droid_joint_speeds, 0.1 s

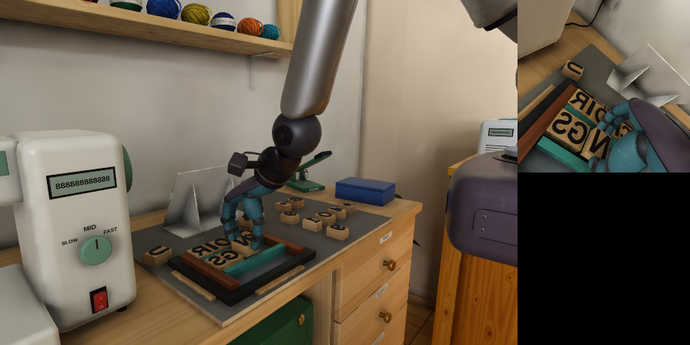R joints -36 43 -15 122 22 -19 5, 479 138 816, 0 -2 -100, 100 0 0, 38, tips 15 20 124, 23 73 125, 6 73 125, -10 43 56, -22 42 51. Torso joints 685. Base. Camera 63 521 1062, 69 -70 -20, -72 -70 -1

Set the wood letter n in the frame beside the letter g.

[0.00, 0.05, 0.01, -0.04, 0.00, -0.01, 0.01, 0.76, 0.000, 0.000, 0.000, 0.000, 0.000, 0.000, 0.000, 0.000, 0.000, 0.000, 0.000, 0.000, 0.000, 0.000, 0.000, 0.000, 0.000, 0.000, 0.00]
